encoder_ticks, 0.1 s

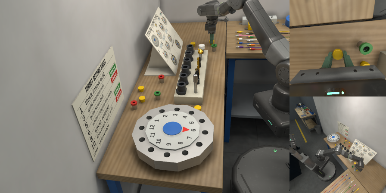R joints 74 63 43 0 73 -52, 186 -687 35, 1 0 -100, 38 92 0, 32. Torso joints 454. Base. Camera 781 919 895, -5 -80 -60, -98 16 -13
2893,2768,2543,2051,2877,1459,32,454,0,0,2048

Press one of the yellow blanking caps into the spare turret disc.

2888,2738,2541,2051,2910,1481,18,454,0,0,2048
